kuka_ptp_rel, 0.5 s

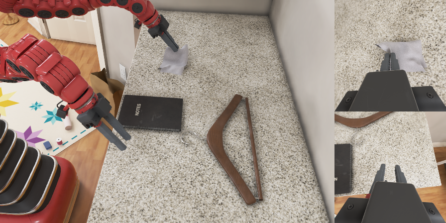R joints 29 10 -25 27 -39 -33 -26, 691 -300 126, 58 -10 -81, -17 -99 0, 24. L joints -25 15 24 13 31 -23 -22, 792 248 63, 59 6 -81, -23 -94 -24, 3. Torso joints 780. Camera 840 -814 757, -5 71 -70, 100 8 1

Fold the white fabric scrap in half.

L: PTP_REL {A1 -8.57, A2 -2.35, A3 1.08, A4 2.10, A5 -11.35, A6 -0.78, A7 10.27}
L: GRIP(5.8)
